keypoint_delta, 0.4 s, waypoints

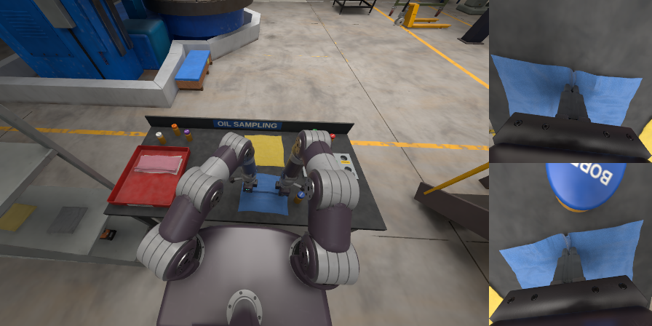R 209 866 387, 0 100 0, -14 0 -99, 2. L 23 866 410, 0 100 0, 14 0 99, 2. Base. Camera 879, 0 82 57, 100 0 0

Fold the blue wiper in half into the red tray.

R500499500499501495501501504 L500499499499501496500501505
